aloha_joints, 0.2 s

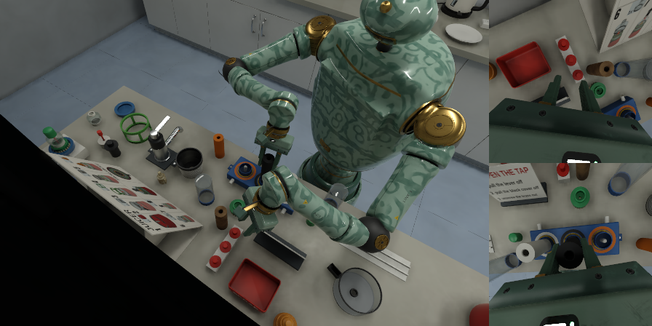R joints 78 21 -77 122 96 -115 -83, 414 0 152, 28 21 -94, 58 -82 -1, 38. L joints 61 23 -40 99 88 -130 -99, 584 154 163, 37 -8 -93, -17 -99 2, 36. Torso joints 287. Base. Camera 743 398 898, -29 -48 -82, -88 48 3
[1.065, 0.407, -0.700, 1.724, 1.531, -2.261, -1.724, 0.33, 1.367, 0.364, -1.347, 2.134, 1.669, -2.005, -1.442, 0.35, 0.287, 0.000, 0.000, 0.000]

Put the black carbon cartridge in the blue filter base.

[1.065, 0.407, -0.700, 1.724, 1.531, -2.261, -1.724, 0.33, 1.353, 0.365, -1.351, 2.130, 1.649, -1.998, -1.454, 0.26, 0.287, 0.000, 0.000, 0.000]
